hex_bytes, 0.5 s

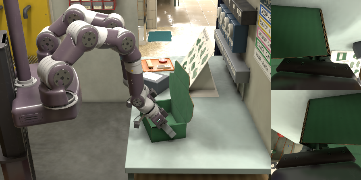R 130 872 1329, 62 78 -3, -19 19 96, 21. L 86 876 1561, 56 79 24, -15 -19 97, 21. Base. Camera 909, -1 44 90, 100 3 0

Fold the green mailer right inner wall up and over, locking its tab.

87F81789A84B7FD7FBC947FA7F87F17D87F5821C80800800800
